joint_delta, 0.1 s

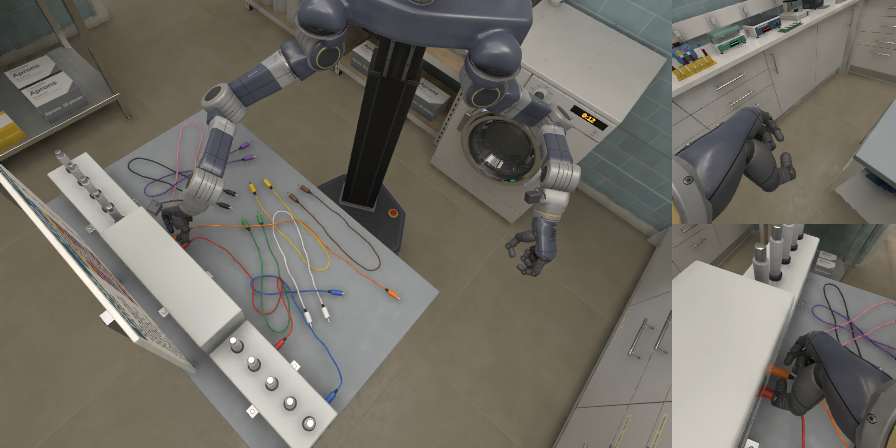R joints 52 63 -69 71 27 -99 138, 564 -461 55, 46 0 -89, -51 -82 -26, 12, tips 17 27 107, 17 65 108, 6 43 74, -10 40 65, -21 39 59. L joints 101 63 -81 113 59 -65 51, 444 399 130, 24 -35 -91, -82 -57 0, 9, tips 17 -30 106, 18 -65 108, 7 -43 74, -10 -40 66, -21 -39 60. Torso joints 581. Base. Camera 920 -46 982, -48 -2 -88, -22 97 10

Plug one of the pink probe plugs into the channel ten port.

R537503493554499485465498t501502500i500500500m500500500r500501501l500500500 L501500500501500500500501t500500500i500500500m500500500r500500500l500500500 B500500500
